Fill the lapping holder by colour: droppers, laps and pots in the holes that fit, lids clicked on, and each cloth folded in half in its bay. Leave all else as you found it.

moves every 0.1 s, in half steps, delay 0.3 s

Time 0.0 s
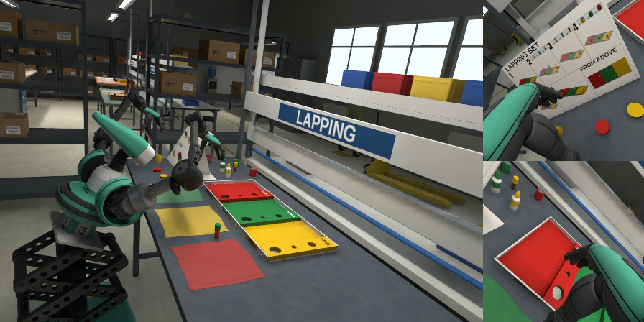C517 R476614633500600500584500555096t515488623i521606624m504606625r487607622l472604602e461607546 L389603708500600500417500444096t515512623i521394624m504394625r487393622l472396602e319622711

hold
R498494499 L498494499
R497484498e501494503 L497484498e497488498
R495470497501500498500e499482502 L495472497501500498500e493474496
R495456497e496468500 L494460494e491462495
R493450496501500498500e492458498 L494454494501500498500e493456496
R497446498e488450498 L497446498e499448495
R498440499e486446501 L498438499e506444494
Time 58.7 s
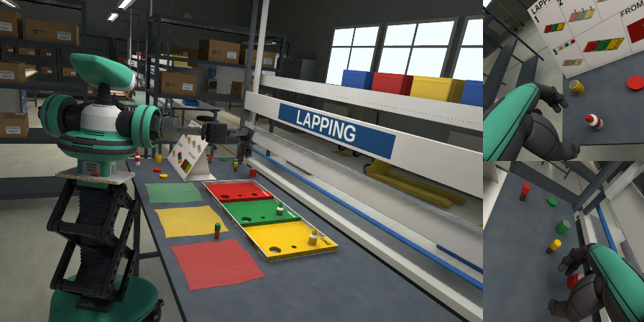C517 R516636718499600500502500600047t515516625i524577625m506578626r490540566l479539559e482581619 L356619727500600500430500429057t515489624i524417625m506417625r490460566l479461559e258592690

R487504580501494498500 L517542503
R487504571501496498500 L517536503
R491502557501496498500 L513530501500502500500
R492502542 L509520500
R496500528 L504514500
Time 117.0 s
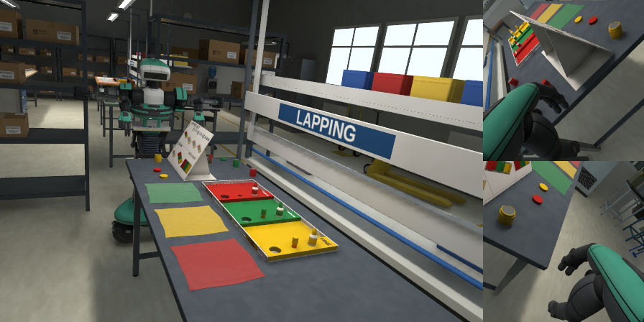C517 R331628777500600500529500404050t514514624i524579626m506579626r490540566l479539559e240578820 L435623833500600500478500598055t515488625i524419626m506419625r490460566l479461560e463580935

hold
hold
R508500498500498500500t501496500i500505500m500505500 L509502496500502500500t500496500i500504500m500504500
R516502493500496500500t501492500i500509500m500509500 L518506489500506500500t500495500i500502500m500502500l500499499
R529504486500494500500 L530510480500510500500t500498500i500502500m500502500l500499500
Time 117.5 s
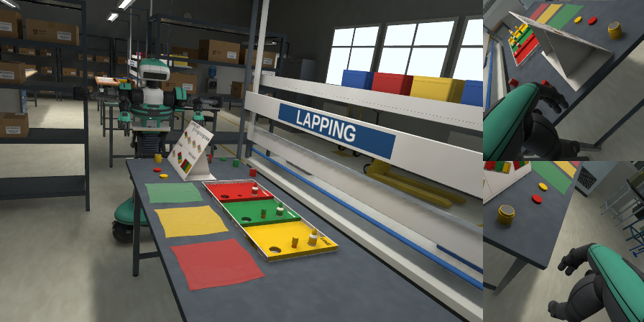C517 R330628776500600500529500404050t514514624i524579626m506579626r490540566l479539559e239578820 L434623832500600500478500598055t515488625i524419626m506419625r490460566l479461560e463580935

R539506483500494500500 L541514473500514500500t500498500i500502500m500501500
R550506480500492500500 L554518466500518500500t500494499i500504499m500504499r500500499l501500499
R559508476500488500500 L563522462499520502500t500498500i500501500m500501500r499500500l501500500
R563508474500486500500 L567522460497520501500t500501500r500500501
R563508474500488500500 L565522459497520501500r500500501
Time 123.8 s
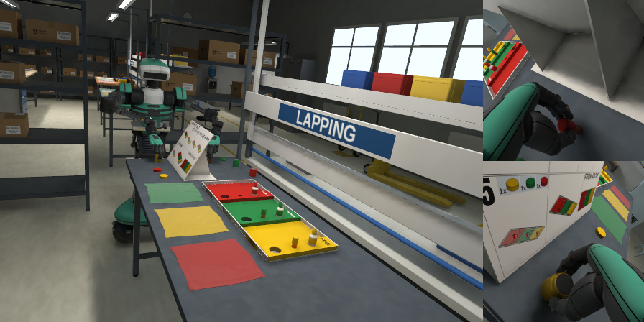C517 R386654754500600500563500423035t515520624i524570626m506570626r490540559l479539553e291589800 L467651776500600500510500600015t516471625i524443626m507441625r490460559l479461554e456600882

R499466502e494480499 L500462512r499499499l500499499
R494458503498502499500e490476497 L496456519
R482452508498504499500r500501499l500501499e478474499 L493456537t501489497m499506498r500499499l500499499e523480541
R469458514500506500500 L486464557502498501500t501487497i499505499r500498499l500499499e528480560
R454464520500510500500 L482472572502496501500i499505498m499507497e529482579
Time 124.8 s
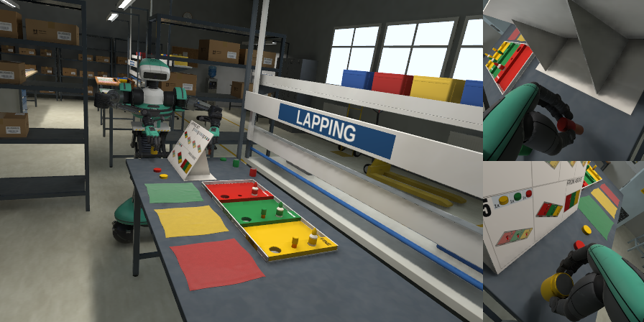C517 R376641759500600500557500418035t515520624i524570626m506570626r490542556l478542551e278581801 L464638793501600500507500600014t516470624i524443625m506441626r490457556l478458551e464594903

R436482528500512500500 L463484573500490500500
R434484527502512501500 L453484566502486501500
R434484527502512501500e445488524 L443482560502482501500
R434484527502514501500 L438482557502478501500
R436484528500514500500 L436484556502476501500
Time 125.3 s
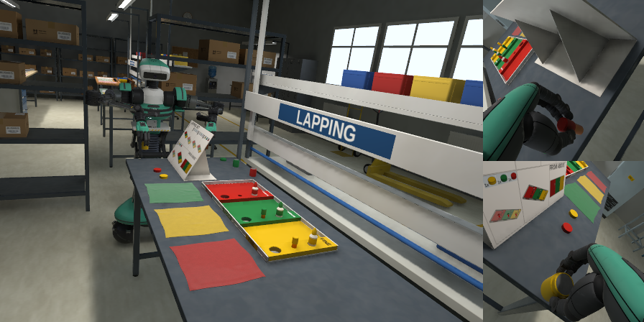C517 R359637766501600499548499412035t515520624i524570626m506570626r490542556l478542551e262580805 L456635812500600500500500600014t516471624i524443625m506441626r490457556l478458551e466587922

R436484528502512501500 L437484554502476501500
R443484523501510503500 L445486549502480501500
R452488519501510503500 L454488541500482500500t500487496
R466492515500508500500 L465490529500486500500
R475494511 L476492518502492501500
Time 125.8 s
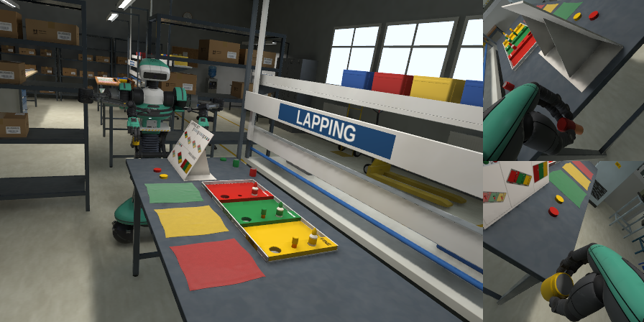C517 R343633773501600500537500407035t515520624i524570626m506570626r490542556l478542551e248579813 L441630826500600500481500598014t516471624i524443625m506441626r490457556l478458551e464582932

R487496506500502500500 L488496509502496501500
L495498504
hold
R501498498
hold
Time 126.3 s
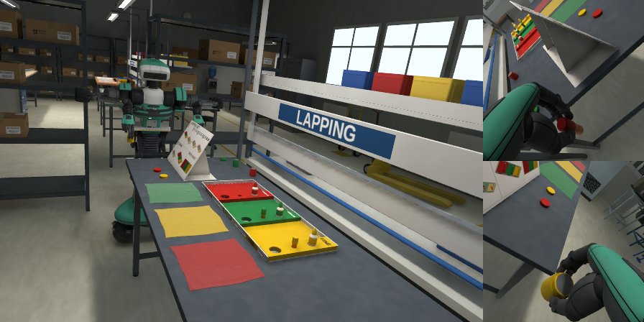C517 R336632776501600500533499405035t515520624i524570626m506570626r490542556l478542551e244579816 L434629832500600500472500596014t516470624i524443625m506441626r490457556l478458551e464581934

B500498500
B499493502
B499485505
R496500500 B498477508
B498469510
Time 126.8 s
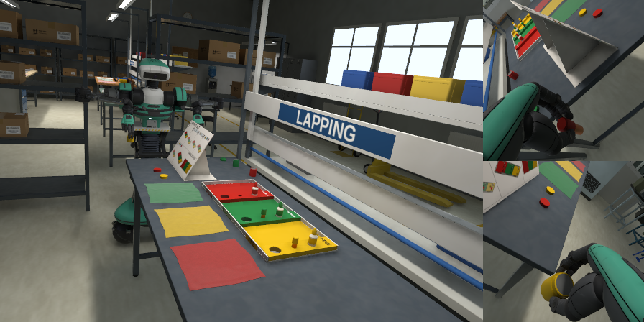C517 R336632776500600500533500405035t515520624i524570626m506570626r490542556l478542551e243579816 L434629832500600500472500596014t516470624i524443625m506441626r490457556l478458551e463581934

B497462512
B497456515
B496451517
B496447518
B496443519
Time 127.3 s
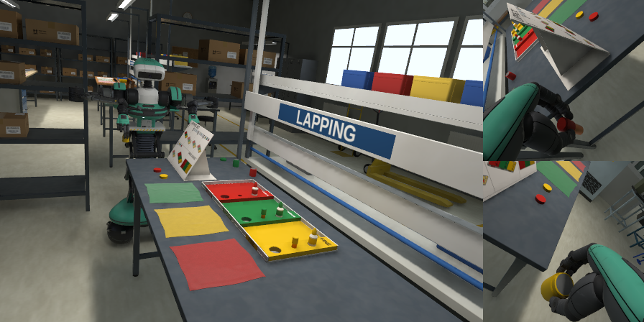C517 R326632771500600500536500407035t515520624i524570626m506570626r490542556l478542551e231579807 L423629831500600500469500595014t516470624i524443625m506441626r490457556l478458551e446581933

B496440520
B495438520
B495438520
B496439520
B496441520
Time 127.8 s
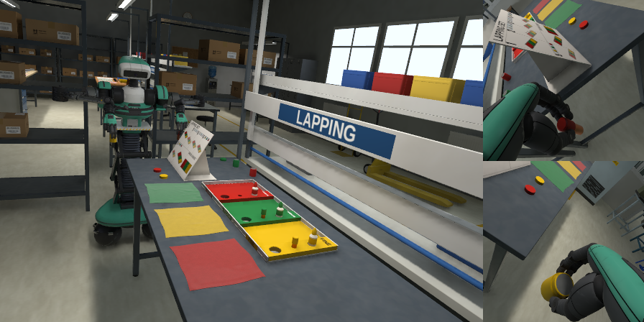C517 R308632762501600500542500409035t515520624i524570626m506570626r490542556l478542551e210579791 L400629828500600500463500593014t516470624i524443625m506441626r490457556l478458551e416581931

Lt499488496 B496444519
B496448518
B497452516
B497458514
B497465511
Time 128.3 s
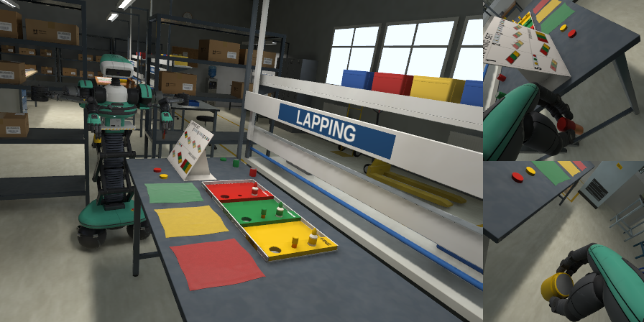C517 R289632750501600500548500412035t515520624i524570626m506570626r490542556l478542551e190579773 L377629822500600500456500590014t515470624i524443625m506441626r490457556l478458551e386581927

B498472509
B498480507
B499488505
B500494502
B504493502
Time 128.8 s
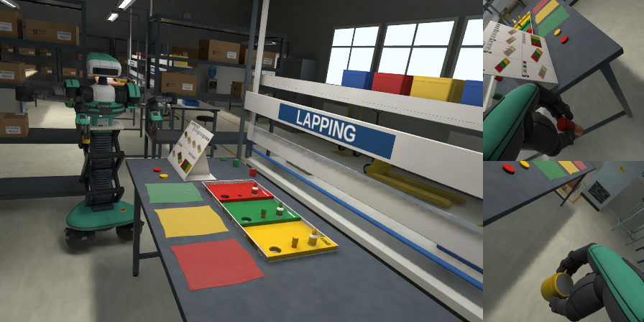C517 R278632742501600500552500414035t515520624i524570626m506570626r490542556l478542551e179579762 L362628818500600500453500588014t515471624i524443625m506441626r490457556l478458551e369581923

B508485506
B514474510
B520464514
B525456517
B529449520
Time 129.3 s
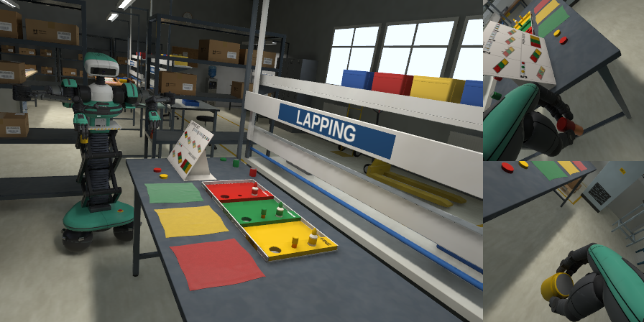C517 R278631739500600499553499415035t515520624i524570626m506570626r490542556l478542551e177579755 L360629816499600500451500587014t515471624i524443625m506441626r490457556l478458551e364581920

B532444522
B534441524
B535439525
B535438525
Lt501487497i498505498 B535439524
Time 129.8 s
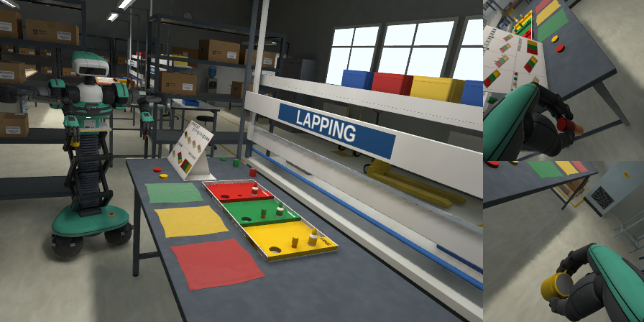C517 R273632715501600500559499419035t515520624i524570626m506570626r490542556l478542551e173579723 L351629797500600500446500584014t515471624i524443625m506441626r490457556l478458551e348581900

B533443522
B530448520
B526454518
B522461516
B517470512
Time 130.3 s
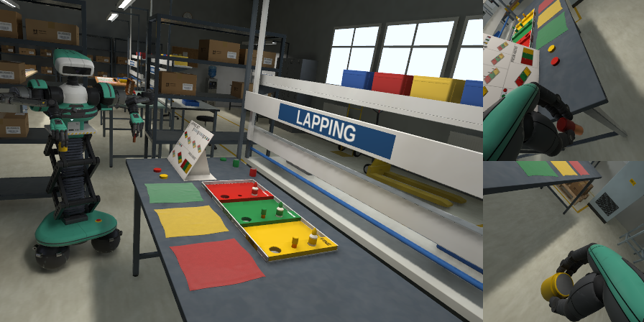C517 R271632685501600500565500424035t515520624i524570626m506570626r490542556l478542551e170579686 L341629773500600500439500579014t515471624i523443625m506441626r490457556l478458551e330581877

B511480508
B505491504
B502497502
B503497502
B507494505
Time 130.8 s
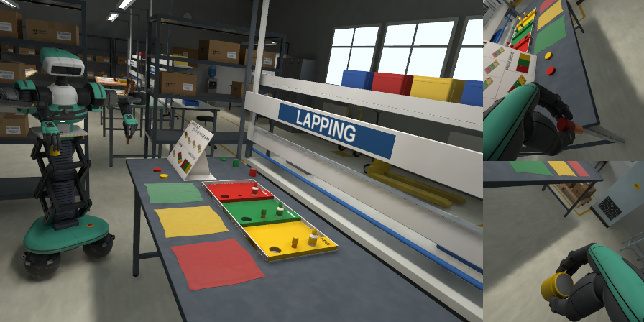C517 R271632669501600500568500427035t515520624i524570626m506570626r490542556l478542551e171579668 L338629760500600501435499576014t515471624i523443625m506441626r490457556l478458551e323581866

B511490508
B515487510
B518484513
B521482515
B524479518
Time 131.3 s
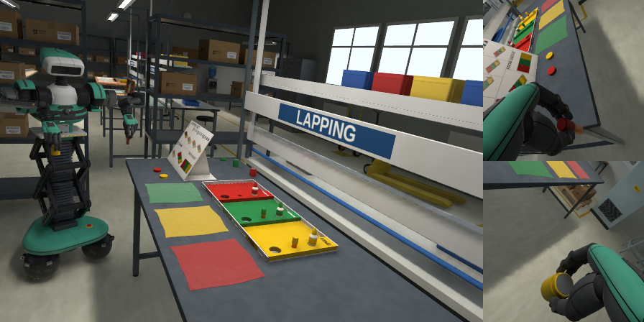C517 R274631667501600500570499428035t515520624i524570626m506570626r490542556l478542551e173579662 L338629759500600500434500575014t515471624i523443625m506441626r490457556l478458551e322581863

B527476519
B530474522
B533472523
B536469526
B538467527
